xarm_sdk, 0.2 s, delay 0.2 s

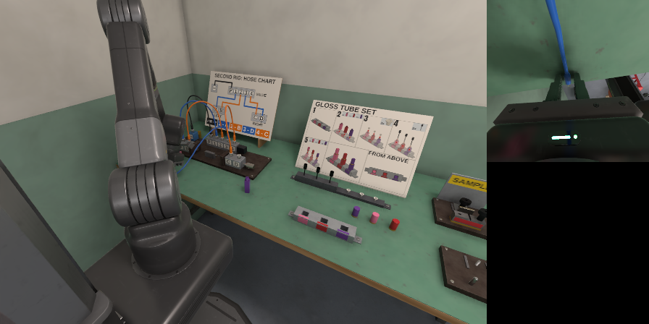R 334 301 15, -36 6 -93, -16 -99 0, 22. Base. Camera -140 -344 562, 72 43 -54, 50 -87 -2
arm.set_servo_cartesian([334.2, 301.4, 15.1, -179.8, 21.4, -9.0])
arm.set_gripper_position(172)
base.move(0.0, 0.0, 0.0)

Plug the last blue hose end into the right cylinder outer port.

arm.set_servo_cartesian([334.3, 301.6, 15.2, -179.8, 21.4, -9.0])
arm.set_gripper_position(2)
base.move(0.0, -0.1, 0.0)
